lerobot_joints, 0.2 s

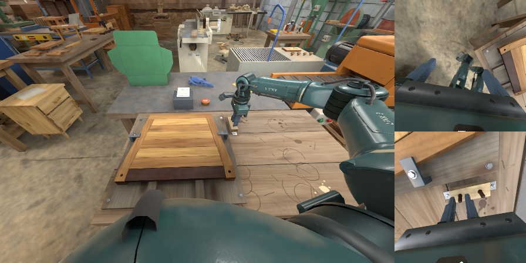R joints 83 52 -95 76 -91 79 -51, 530 -354 50, -1 1 -100, 97 -26 -1, 22. L joints 37 121 -18 136 123 -87 61, 241 359 269, 1 0 -100, 50 -87 0, 110. Torso joints 390. Base. Head -17 46. Camera 106 -23 499, 66 -20 -72, -29 -96 0
{"right_j1.pos": 82.9, "right_j2.pos": 51.6, "right_j3.pos": -94.9, "right_j4.pos": 75.8, "right_j5.pos": -91.1, "right_j6.pos": 79.0, "right_j7.pos": -50.5, "right_grip.pos": 20, "left_j1.pos": 36.6, "left_j2.pos": 120.9, "left_j3.pos": -17.6, "left_j4.pos": 136.1, "left_j5.pos": 122.8, "left_j6.pos": -86.9, "left_j7.pos": 60.8, "left_grip.pos": 100, "t1.pos": 390.3, "forward.pos": 0.0, "left.pos": 0.0, "turn_left.pos": 0.0, "pan.pos": -16.9, "tilt.pos": 46.0}

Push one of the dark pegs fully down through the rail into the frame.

{"right_j1.pos": 82.9, "right_j2.pos": 51.6, "right_j3.pos": -94.9, "right_j4.pos": 75.7, "right_j5.pos": -91.1, "right_j6.pos": 79.0, "right_j7.pos": -50.5, "right_grip.pos": 0, "left_j1.pos": 36.6, "left_j2.pos": 120.9, "left_j3.pos": -17.6, "left_j4.pos": 136.1, "left_j5.pos": 122.8, "left_j6.pos": -86.9, "left_j7.pos": 60.9, "left_grip.pos": 100, "t1.pos": 390.3, "forward.pos": -0.1, "left.pos": -0.2, "turn_left.pos": 0.0, "pan.pos": -16.8, "tilt.pos": 46.0}
